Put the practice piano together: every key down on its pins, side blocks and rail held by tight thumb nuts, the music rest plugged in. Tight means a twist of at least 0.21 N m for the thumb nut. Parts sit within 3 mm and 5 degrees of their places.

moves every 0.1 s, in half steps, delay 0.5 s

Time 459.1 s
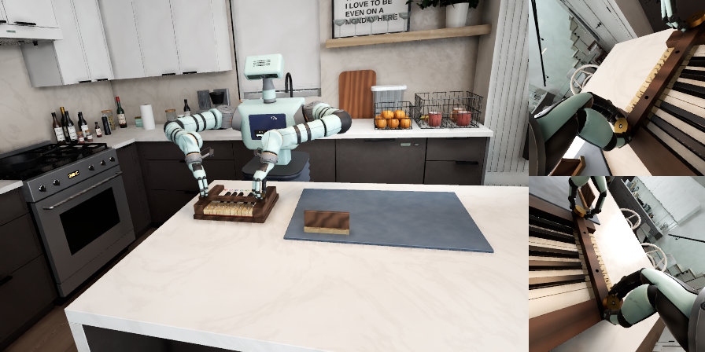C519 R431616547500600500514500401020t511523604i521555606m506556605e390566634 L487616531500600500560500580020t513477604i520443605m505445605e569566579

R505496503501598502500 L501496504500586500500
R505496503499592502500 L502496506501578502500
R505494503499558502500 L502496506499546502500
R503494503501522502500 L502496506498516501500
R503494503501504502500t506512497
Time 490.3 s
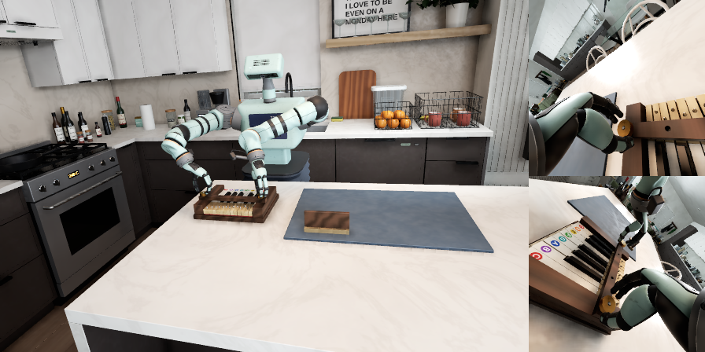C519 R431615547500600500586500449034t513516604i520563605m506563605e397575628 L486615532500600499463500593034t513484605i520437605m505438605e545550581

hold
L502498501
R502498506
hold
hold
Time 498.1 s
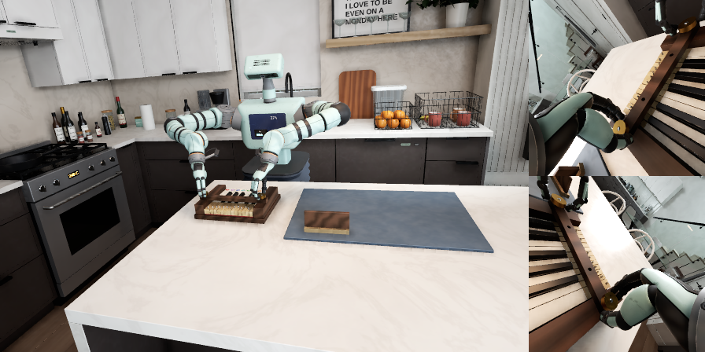C519 R431616547500600500509500400035t514516604i520564605m506562605e390566634 L486616531500600500553500585035t513484604i521438605m506435605e566557580

hold
hold
hold
L501498504
L499500504
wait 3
R501478504500498500500t500502500 L501480502t500498500m500501500
R501462504500494500500t501509499i500496500m499496500 L501466502500498500500t501491499i500504500m500505499
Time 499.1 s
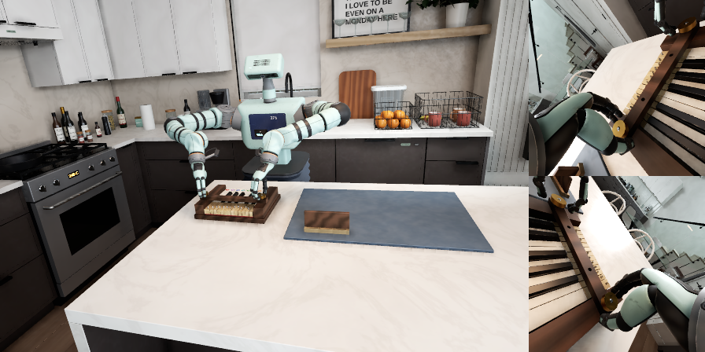C519 R431616547500600500509500400036t513515604i520564605m506564605e390566634 L486616531500600500553500585037t513486604i520436605m505436605e566557580

R501466504500478500500t500503500i500499500m500499500 L504468501500486500500t500497500i500501500m500502500
R502482501500460500500t500510498i500495499m500495499 L506478500500476500500t501490499i500505500m500505499
R502492501500448500500t499496501i500501501m500501501 L504490501500476500500t499504500i500499500m500498500
R502496501500444500500i500501501 L502500499500482500500
R502498501500442500500m500502501 L502500499500490500500t499506501
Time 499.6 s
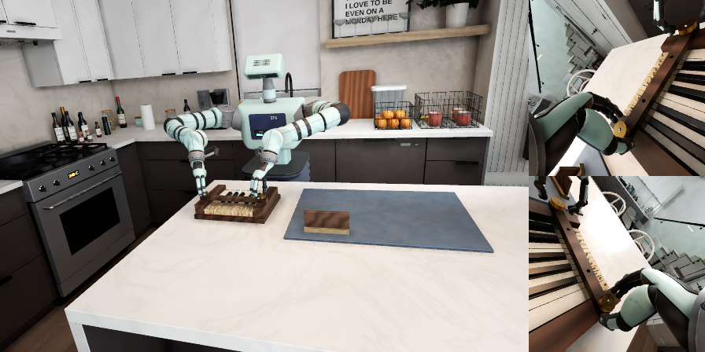C519 R431612547500600500511500401034t513517604i520563605m506563605e390564634 L486613531500600500552500585034t513483604i520437605m505437605e566555580

R502498501500442500500m500501500
R503496503500442500500
R505496503500444500500
R505498503500448500500
R503498503500454500500
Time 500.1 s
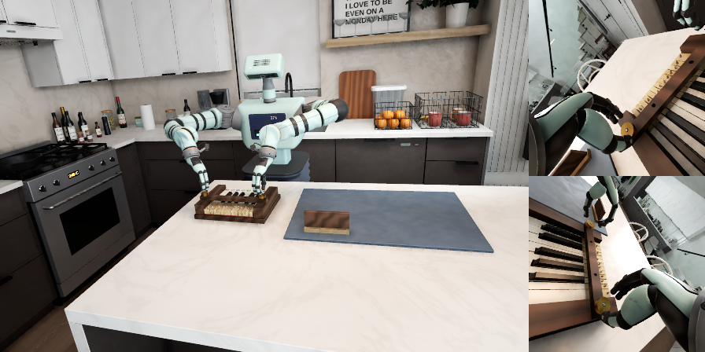C519 R432610547499600500555500416032t512517605i520562606m505562606e390569633 L487612531499600500536500593033t513483604i520438605m505438605e564553580

R503500503500464500500
R502502501500476500500
R501500504500488500500
R501498504
hold
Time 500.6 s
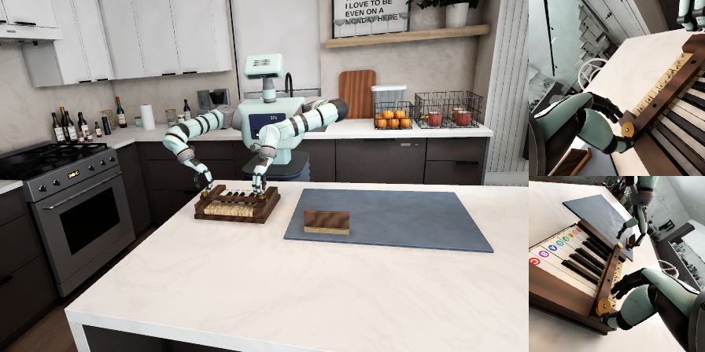C519 R432610547500600500588500453034t512516605i520562606m505563605e398573627 L487611531499600500536500593034t512484605i520437605m505437605e564553580

hold
hold
R501496504501518502500 L501498504500458500500
R501496504500534500500 L501498504500416500500e429472500
R497496505498526501500 L499496502499402498500
R497498503 L497496503499406498500
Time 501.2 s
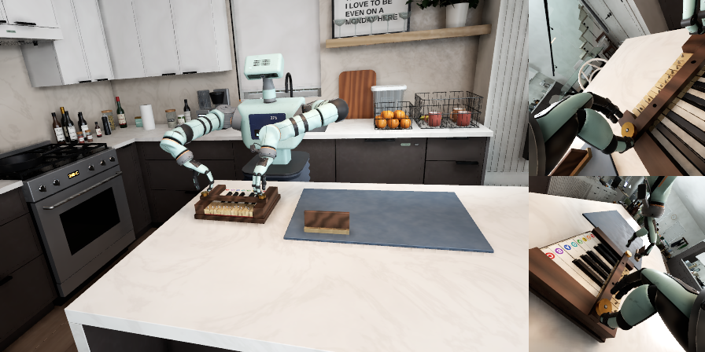C519 R432611547501600500593499464034t512516605i520562606m505563605e401573625 L487611531499600500536500593034t512484605i520437605m505437605e564553580

R499504502 L499502502499442498500
R501510502 L502508501499478498500
R502512501500500500500 L504514501
R503514503 L505516503
R503510503e503502497 L501512504
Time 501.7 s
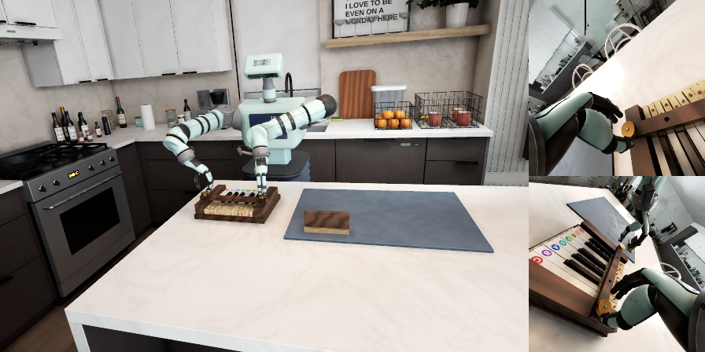C519 R432611547500600500586500449034t512516605i520562606m505563605e397573628 L487612531499600500472499596034t512484605i520437605m505437605e548548581

R501506504 L499506502
R501502502 L501502502
R501500502
hold
hold
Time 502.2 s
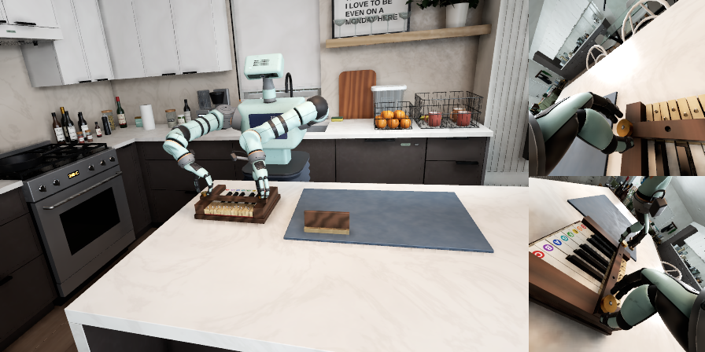C519 R432615547500600500586500449034t512516605i520562606m505563605e397575628 L487616531500600500462500593034t512484605i520437605m505437605e545550581

hold
R502498501 L502498501
L502500501
R503498503
hold
hold
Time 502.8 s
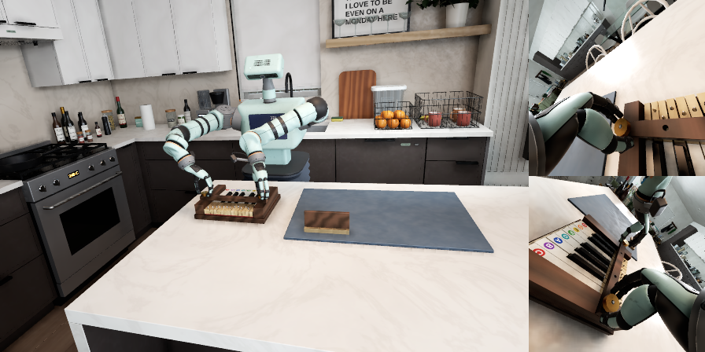C519 R432616547500600500586500449034t512516605i520562606m505563605e396575628 L487616531500600500462500593034t512484605i520437605m505437605e545550581

Rt500504500i501496500m500497500 Lt500495500i500502501m500502501
Rt500506500i501493500m500495500 Lt500493500i500504501m500504501
Rt500506500m500495500 Li500504500m500505500
Rt500506500i500492500m500495500 Lt500494500i500506500m500506500
Rt500505500i499492499m500495500 Lt500495500i500507500m500506500
Rt501500500i499498499m500495500 Lt500501500m500505500
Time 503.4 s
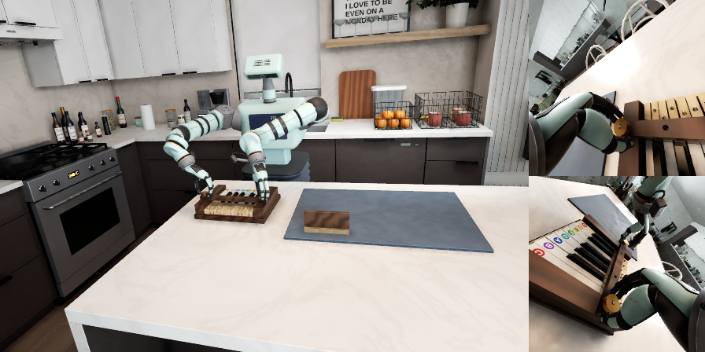C519 R432616547500600500586500449033t512516605i520562606m505562605e397575628 L487617531500600500462500593033t512483605i520437605m505437605e545550581

Rt501506498i499494498m500498499 Lt501494498i500503499m500502499
Rt502516495i499490497m500494497 Lt502484495i499507497m500506497
Rt502525492i498486496m499491496 Lt503474490i498510496m500510495
Rt502520494i498488497m500493497 Lt503474490i498512496m500511495
Rt502521493i498486496m500492497 Li498513496
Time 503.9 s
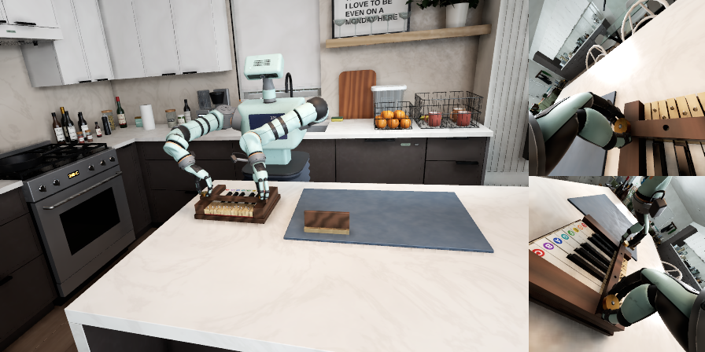C519 R432616547500600500586500449022t512521605i520556606m505555606e397575628 L487617530500600500462500593022t512479605i520444606m505444606e545550581

Rt502518494i498487496m500493497
Rt502519494
Rt503522492i497486495m499491496
Rt503525491i497485495
Rt503526490i497484495m500490496 L501496502498506501500
Rt502519494i498488496m500493497 L501496502498534501500
Rt502518494 L501496502500560500500
L501496502500546500500
Rm500494498
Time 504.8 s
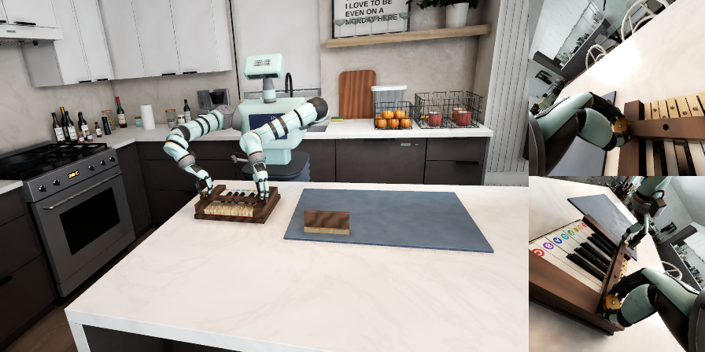C519 R432616547500600500586500449019t512523604i520555606m505554605e397575628 L487617531500600500462500593019t513476604i520444605m506445605e545550581

Rt503521493 L497496503500504500500t496475490i499515495
Rt503520494
Rt503519494 L497496503501504502500
L497496503501520502500
L497496503500532500500t495475490i498514496m500508497
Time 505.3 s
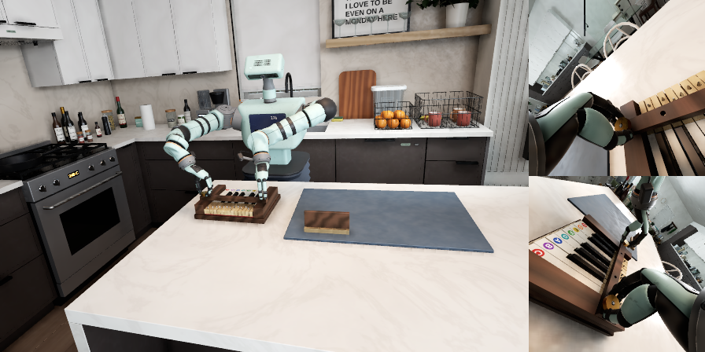C519 R432616547500600500586500449019t512522605i520554606m505554604e397575628 L487617530500600500492500600019t518476604i519443605m505446604e553552580

Rt502519494 L497496503500524500500
Rt502521493m500494497 Lt493476490i498513496m500510496
Rt502519494m500494498
hold
hold
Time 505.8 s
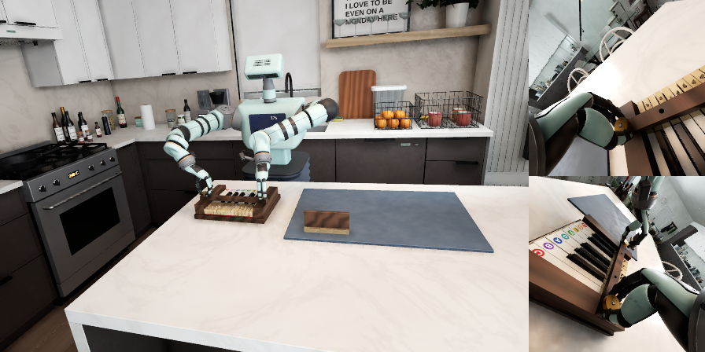C519 R432616547500600500586500449019t512522604i520554606m505554605e397575628 L487617530500600500501500600018t518475604i520444605m505446604e557553579

hold
L502496501500518500500e511500501
L502496501500534500500t493477490i499511496m501512495
L502496501500524500500
Rt502521493i498487496m500492497 L504496501
Rt502519494i498488496m500494497
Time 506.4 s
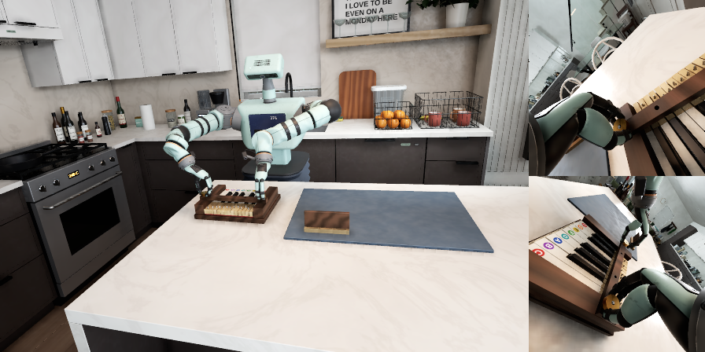C519 R432616547500600500586500449019t512523604i520555606m505554605e397575628 L487617531500600500508500600018t516475604i520445605m504444605e557553579

L503496503498502501500
Rt502521493i498487496m500492497 Lt491477491m500511496
Rt503523492i498485496m500491497 L504496501500502500500
Rt502518495i498488497m500494498
Rt502519494i498487496m500493497 Lt490476490i498510497
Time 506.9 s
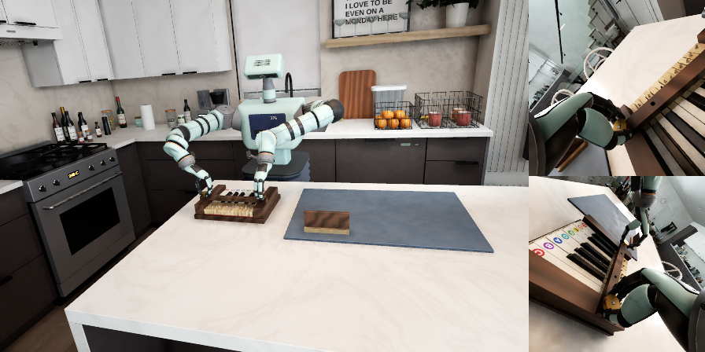C519 R432616547500600500586500449019t512523604i520555606m505554605e397575628 L486617531500600500523500597017t517475604i521445605m505444605e560553580

Rt502523492i498485495m500491496 L505496503500504500500
Rt503525490i498484494m499490495 L505496503500520500500
L504496501500532500500
Rm499490496 L504496501500524500500
hold
Lt489477490m500513494
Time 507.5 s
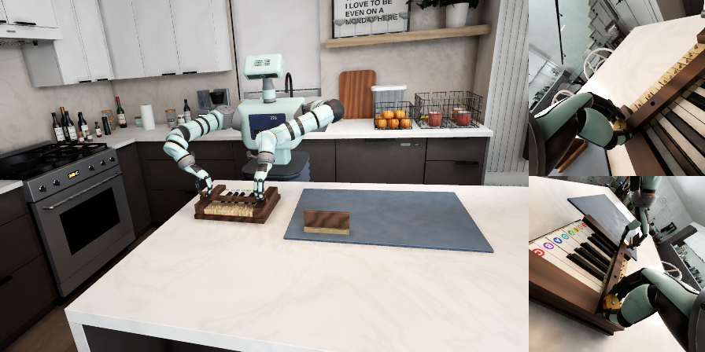C519 R432616547500600500586500449019t512523604i520555606m505555605e397575628 L486617531500600500524500597018t516475604i521445605m505444605e561553580

hold
Rt502519494i497487496m500493497 Lt495483494i499506498m500510496
Rt500506498i499496499m500498499 Lt497494498i500502499m501503499
Rt500499500i500501500m500501500 Lt500501500i500499500m501499500
Rt500499500i500501500m500501500 Li500499500m501498500
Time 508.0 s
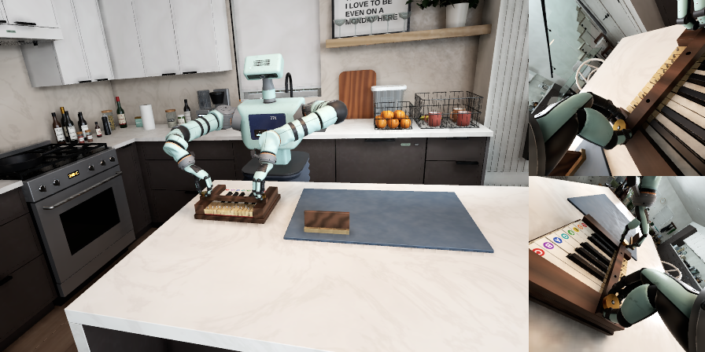C519 R432616547500600500586500448018t512524604i521555606m504554605e397575628 L486617531500600500538500592017t517474604i520447605m504444605e563555580

Rt500499500i500502500m500502500 Lt498502500i499498500m500498500
Rt500498500i500503500m500502500 Lt498502500i499498500m500498500
Rt500495500i500507500m500506500 Lt497507500i499494500m500495500
Rt501492500i500510499m500509500 Lt496510500i500491500m500493500
Rt501494500i499509499m501506500 Lt495509500i500492500m501496500
Lt497504500i500497500
Rt500499500i499500500
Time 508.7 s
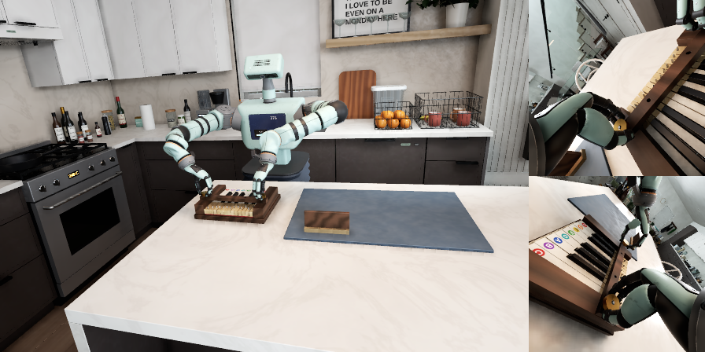C519 R432616547500600500586500449023t512521604i521557606m504557605e397575628 L487617531500600500539500592023t518477604i521443605m505441605e564555580

Ri500497500
hold
hold
R501478502 L503480503t499494500i500505500m500505500
R499458504 L506464498i500509500
R493440512500504500500 L526464482500498500500i500504500m500506500
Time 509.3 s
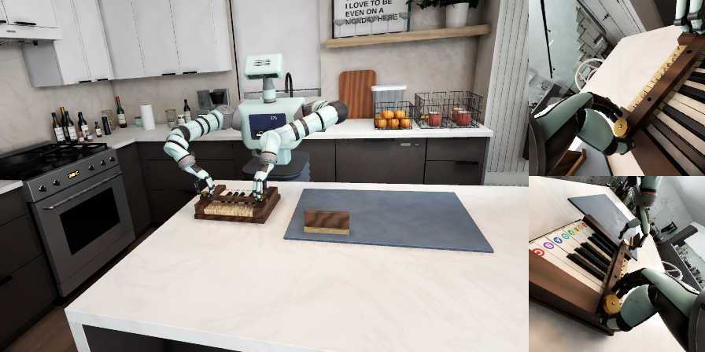C519 R432616547500600500586500449039t513514604i520567605m505564605e397575628 L487617530500600500539500592038t513486604i520435605m506436606e564555580

R486428523500510500500 L550474464500496500500t500495500i500504500m500506500
R476422538500516500500 L568486449501494502500t500496500i500503500
R463426553500522500500 L579494441500494500500t500498499i500501500m500502499
R454434564501526498500 L580498441500494500500t501490498i499505499m500505498
R448444570501530498500 L580496439498494501500t500498500i499500500m500501500
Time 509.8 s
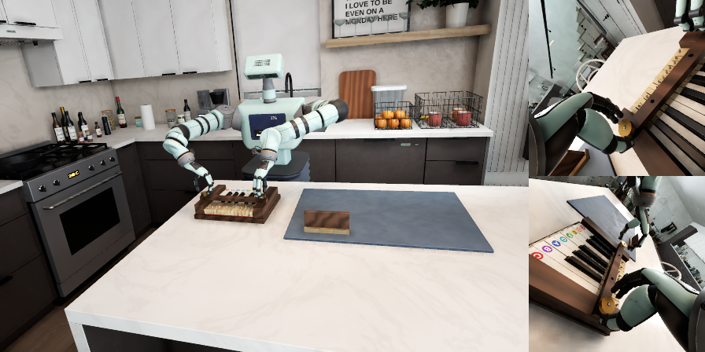C519 R432611547500600500586500448037t513514604i520564605m505564605e395571629 L488612529500600500539500592028t513482604i520441605m506440606e566552580

R445454575502532499500 L580498439498494501500t501491498i499504499m500505499
R442460578502532499500e455462586 L580498439500492500500t500503501i500499501m500498501e507512502
R440468580502532499500 L580498439499492498500
R440474580502534499500 L579496441498494499500
R438478581502536499500 L572496447498494501500
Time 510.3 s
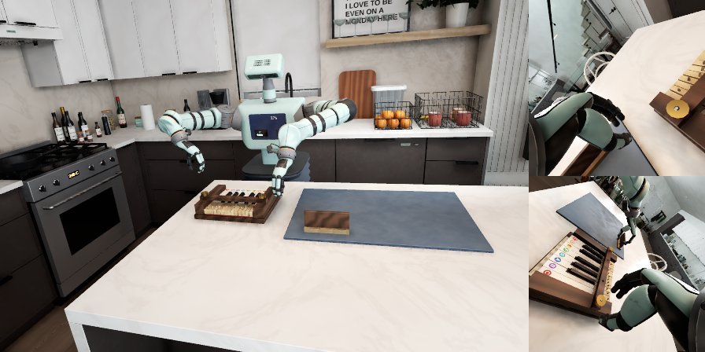C519 R422592560500600499574499433037t513514604i520564605m505564605e381561645 L507610514499600501534500594016t513474603i520445605m506446604e575555582

R438484581502536499500 L560498455498494501500
R439490583502536499500 L545502468
R439494583502536499500 L529506479498498499500
R437496583502534499500 L514504492
R438498581502534499500
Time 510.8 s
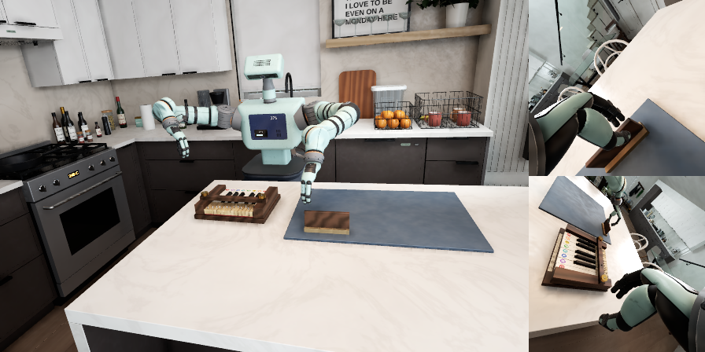C519 R406584580500600499549499413037t513514604i520564605m505564605e370552672 L529610497499600501528500596018t513476604i520445606m506445605e575560581

R445498575502532499500 L501496502
R454500564502528499500
R467506545502520499500
R481512527501512502500
R491510513
